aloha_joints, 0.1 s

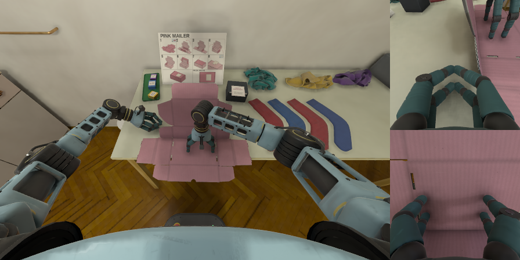R joints 57 15 -77 79 64 -90 -28, 444 -26 798, -11 0 -99, 2 100 0, 100, tips 19 -58 131, 19 58 131, -19 57 132, -19 -59 132. L joints 48 35 -52 48 113 -71 -9, 568 193 816, 9 -79 -61, -100 -7 -6, 0, tips 19 4 131, 19 -7 131, -19 -6 131, -19 5 131. Torso joints 699. Base. Head 0 54. Camera 121 1 1389, 58 0 -81, 0 -100 0
[0.832, 0.607, -0.904, 0.845, 1.967, -1.241, -0.153, 0.00, 0.019, 0.004, 0.131, 0.019, -0.007, 0.131, -0.019, -0.006, 0.131, -0.019, 0.005, 0.131, 1.001, 0.266, -1.346, 1.381, 1.126, -1.572, -0.491, 0.90, 0.019, -0.058, 0.131, 0.019, 0.058, 0.131, -0.019, 0.057, 0.132, -0.019, -0.059, 0.132, 0.699, 0.000, 0.000, 0.000, -0.002, 0.950]

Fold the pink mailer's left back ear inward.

[0.835, 0.568, -0.910, 0.828, 1.958, -1.247, -0.154, 0.00, 0.019, 0.001, 0.130, 0.019, -0.003, 0.129, -0.019, -0.003, 0.129, -0.019, 0.000, 0.129, 0.992, 0.246, -1.351, 1.329, 1.132, -1.565, -0.510, 0.90, 0.019, -0.058, 0.131, 0.019, 0.058, 0.131, -0.019, 0.059, 0.132, -0.019, -0.057, 0.133, 0.698, 0.000, 0.000, 0.000, -0.002, 0.950]
